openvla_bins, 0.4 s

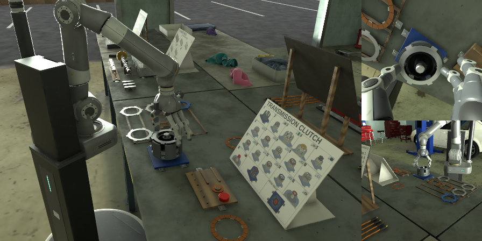R -56 47 1299, 0 90 45, 73 30 -62, 101, tips 0 -64 176, 30 95 176, 0 60 179, -30 95 176. Base. Camera 1601, 0 -89 -45

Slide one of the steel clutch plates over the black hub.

127 132 130 129 128 128 143 128 128 128 128 128 128 128 128 128 128 128 128 128 128 128
